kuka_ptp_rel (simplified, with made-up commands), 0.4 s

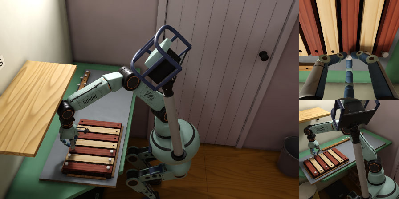R joints -32 20 73 -7 76 -21, 478 273 87, -2 -1 -100, 58 81 -2, 11, tips 0 -15 146, 12 7 146, -10 6 146. Torso joints 56. Base. Camera 182 1256 1262, -7 -76 -65, -100 3 6

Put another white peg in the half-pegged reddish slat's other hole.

PTP_REL {A1 0.28, A2 0.58, A3 1.79, A4 -0.03, A5 -2.37, A6 0.02}
GRIP(0.0)
